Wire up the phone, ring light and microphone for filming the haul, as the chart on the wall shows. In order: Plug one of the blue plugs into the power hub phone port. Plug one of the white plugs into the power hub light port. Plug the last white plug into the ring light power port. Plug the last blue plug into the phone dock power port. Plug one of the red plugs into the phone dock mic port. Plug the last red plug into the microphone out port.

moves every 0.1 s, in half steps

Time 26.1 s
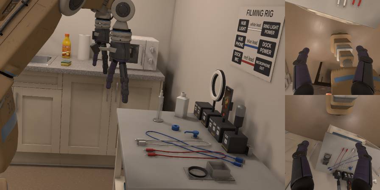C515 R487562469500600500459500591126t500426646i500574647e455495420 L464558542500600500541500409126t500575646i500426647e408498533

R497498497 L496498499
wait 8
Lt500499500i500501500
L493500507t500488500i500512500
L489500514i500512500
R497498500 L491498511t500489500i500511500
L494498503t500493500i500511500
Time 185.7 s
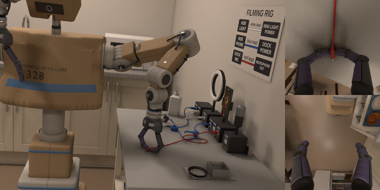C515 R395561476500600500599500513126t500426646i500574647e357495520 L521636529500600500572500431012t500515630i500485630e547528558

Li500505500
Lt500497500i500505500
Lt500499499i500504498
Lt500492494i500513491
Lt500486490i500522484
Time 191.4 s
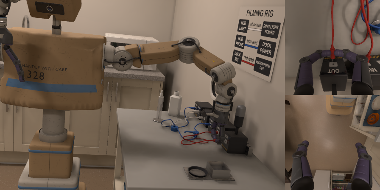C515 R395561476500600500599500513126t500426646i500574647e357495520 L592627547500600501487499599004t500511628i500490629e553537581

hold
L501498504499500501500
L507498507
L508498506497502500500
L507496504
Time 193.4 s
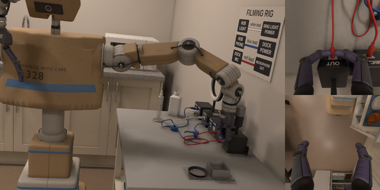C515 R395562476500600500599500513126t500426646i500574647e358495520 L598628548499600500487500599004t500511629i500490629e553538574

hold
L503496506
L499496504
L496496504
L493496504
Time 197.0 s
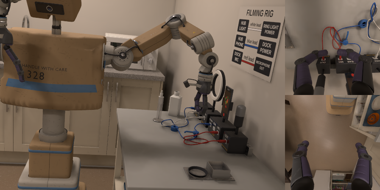C515 R395561476500600500599500513126t500426646i500574647e357495520 L572601559500600500487500599022t500519630i500481630e540514601

hold
hold
hold
hold
hold
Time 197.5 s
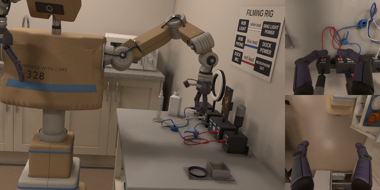C515 R395561476500600500599500513126t500426646i500574647e357495520 L572601559500600500487500599022t500519630i500481630e540514601

done
